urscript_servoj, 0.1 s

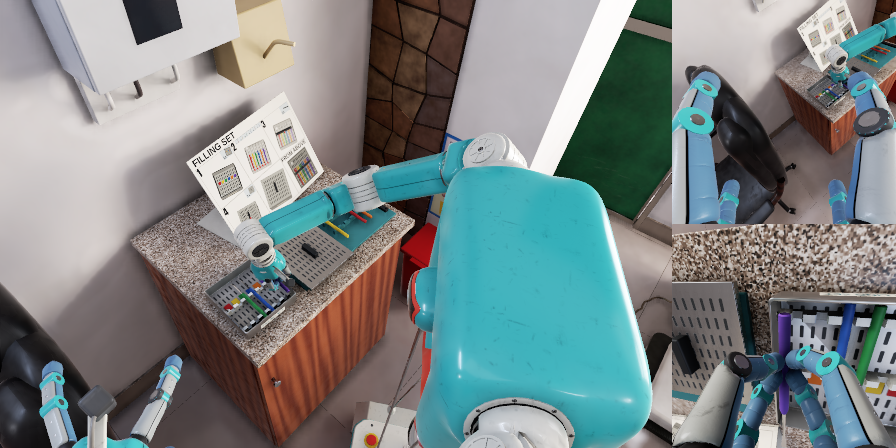R joints 51 24 -51 70 48 -101 33, 490 -206 827, -9 -22 -97, 97 20 -13, 7, tips 0 -9 122, 11 0 123, 0 11 123, -11 0 122. L joints 48 74 7 102 -67 85 -77, 442 330 1340, 47 -71 -52, -62 -69 38, 126, tips 0 73 123, 73 0 123, 0 -73 123, -73 0 123. Torso joints 510. Base. Camera 202 442 1792, 13 -66 -74, -98 -21 1
servoj([0.8828, 0.4158, -0.8890, 1.2239, 0.8334, -1.7619, 0.5721]) # right
rq_move(241) # right
set_thumb([0.000, -0.009, 0.122]) # right
set_index([0.011, 0.000, 0.123]) # right
set_middle([0.000, 0.011, 0.123]) # right
set_ring([-0.011, 0.000, 0.122]) # right
servoj([0.8307, 1.2990, 0.1222, 1.7812, -1.1645, 1.4838, -1.3354]) # left
rq_move(0) # left
set_thumb([0.000, 0.073, 0.123]) # left
set_index([0.073, 0.000, 0.123]) # left
set_middle([0.000, -0.073, 0.123]) # left
set_ring([-0.073, 0.000, 0.123]) # left
set_torso([0.510])
set_base([0.000, 0.000, 0.0000])

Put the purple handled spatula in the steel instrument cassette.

servoj([0.9157, 0.3517, -0.9001, 1.0894, 0.8391, -1.7368, 0.5304]) # right
rq_move(255) # right
set_thumb([0.000, 0.004, 0.114]) # right
set_index([-0.013, 0.002, 0.107]) # right
set_middle([0.001, -0.012, 0.108]) # right
set_ring([0.011, 0.002, 0.107]) # right
